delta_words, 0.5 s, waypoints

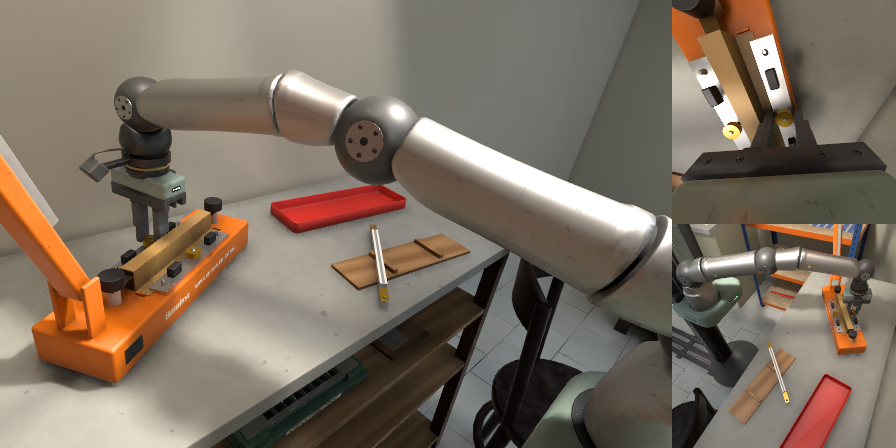R -265 381 628, -2 100 1, -91 -2 41, 29. Base. Camera 465, 6 45 89, 99 -13 0

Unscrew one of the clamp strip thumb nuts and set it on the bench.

R left 1 down 1 tipnear 1 cw 64 B500500500
